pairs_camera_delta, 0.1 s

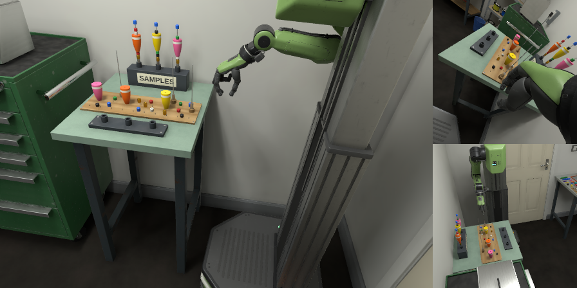R 35 -185 1015, -5 81 59, -98 -16 13, 22, tips 15 28 124, 24 66 126, 6 65 125, -10 40 66. Base. Camera 548, 7 -81 -59

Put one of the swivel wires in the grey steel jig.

position x=+0 y=+0 z=+0 rotation rx=+0.1 ry=+0.1 rz=+0.1 grip=+1 thumb thumb_x=+0 thumb_y=-1 thumb_z=+0 index index_x=+0 index_y=+0 index_z=+0 middle middle_x=+0 middle_y=+0 middle_z=+0 ring ring_x=+0 ring_y=+0 ring_z=+0 | base forward=+3 left=+0 turn_left=+5.3
